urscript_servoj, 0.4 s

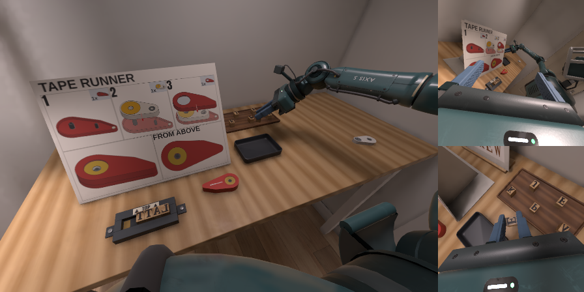R joints 112 69 -118 87 -50 50 -50, 552 -341 85, 43 54 -72, 78 -62 0, 23. L joints 6 58 57 113 -41 91 2, 288 355 328, 40 -91 -11, -80 -41 44, 110. Torso joints 258. Base. Head -19 42. Camera 108 -28 393, 70 -25 -66, -33 -94 0
servoj([1.9529, 1.2110, -2.0656, 1.5205, -0.8672, 0.8712, -0.8737]) # right
rq_move(202) # right
servoj([0.1071, 1.0057, 0.9894, 1.9701, -0.7226, 1.5826, 0.0305]) # left
rq_move(0) # left
set_torso([0.258])
set_base([0.000, 0.000, 0.0000])
set_head([-0.3375, 0.7276])

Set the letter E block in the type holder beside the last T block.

servoj([2.0822, 1.3594, -2.0784, 1.9306, -1.0516, 0.9061, -0.6520]) # right
rq_move(220) # right
servoj([0.1051, 1.0013, 0.9902, 1.9715, -0.7249, 1.5844, 0.0288]) # left
set_torso([0.259])
set_base([0.000, 0.000, 0.0001])
